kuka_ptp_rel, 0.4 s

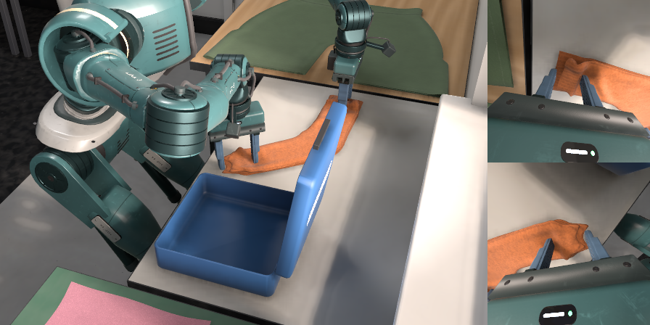R joints 99 40 -110 137 82 -74 157, 291 -117 15, 5 2 -100, -86 -51 -5, 60. L joints 90 41 -97 100 89 -83 57, 464 168 19, 0 0 -100, -4 -100 0, 46. Torso joints 250. Base. Camera 601 -1065 785, -24 75 -62, 96 29 -1

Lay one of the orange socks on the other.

R: PTP_REL {A1 -0.12, A2 -1.73, A3 0.79, A4 -3.06, A5 1.31, A6 -0.12, A7 -1.47}
R: GRIP(19.6)
L: PTP_REL {A1 5.65, A2 4.30, A3 2.30, A4 1.00, A5 5.05, A6 -5.44, A7 -3.57}
L: GRIP(53.5)
